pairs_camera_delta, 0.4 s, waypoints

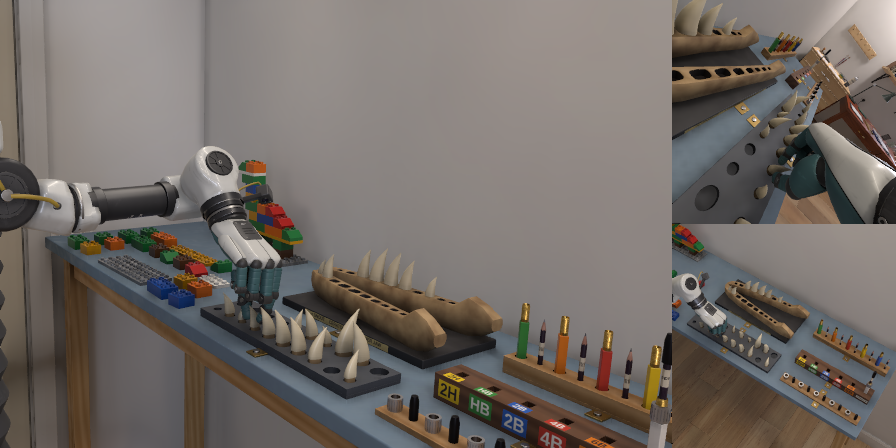R -121 131 1102, -8 99 9, 75 12 -65, 4, tips 15 33 125, 16 60 126, 6 43 74, -10 40 66, -21 39 60. Base. Camera 1195, 4 -98 -20

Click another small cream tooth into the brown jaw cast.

position x=+0 y=+4 z=+1 rotation rx=+0.1 ry=-0.5 rz=-0.2 grip=-4 thumb thumb_x=+0 thumb_y=+8 thumb_z=-2 index index_x=+1 index_y=-8 index_z=-2 middle middle_x=+0 middle_y=+0 middle_z=-1 ring ring_x=+0 ring_y=+0 ring_z=-1 little little_x=+0 little_y=+0 little_z=+0 | base forward=+0 left=+0 turn_left=+0.0
